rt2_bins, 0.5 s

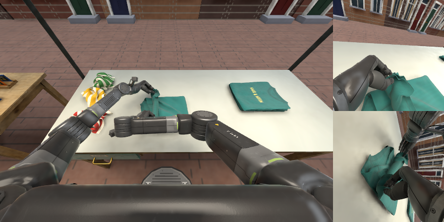R 374 92 875, 3 -51 -86, 99 14 -5, 0, tips 14 36 125, 21 51 126, 3 53 124, -12 47 121, -28 49 109. L 634 96 884, 2 -77 -64, -100 -1 -2, 0, tips 15 -34 124, 21 -50 125, 2 -48 126, -12 -47 122, -28 -49 109. Base. Head 0 54. Camera 69 3 1434, 58 0 -81, 0 -100 0

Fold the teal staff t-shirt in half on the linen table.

0 128 91 169 142 125 144 255 128 128 128 128 128 128 128 127 128 128 128 128 128 128 128 129 89 165 142 118 126 255 128 128 128 128 128 128 128 128 128 128 128 128 128 128 128 128 128 128 128 128
